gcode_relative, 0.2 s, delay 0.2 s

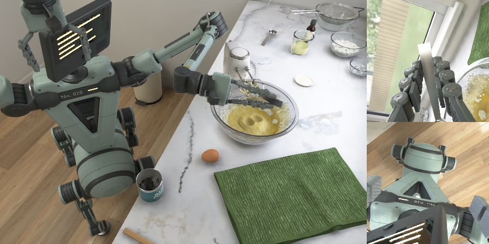R 280 -6 304, 0 0 -100, 0 -100 0, 116. L 542 480 222, 60 80 -10, 36 -37 -86, 15. Camera 960 48 720, -63 27 -73, 39 92 0

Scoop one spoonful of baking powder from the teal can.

T2 G91 G1 X-3.3 Y-8.0 Z5.5 A7.4 B-3.1 C-2.0 S0.4
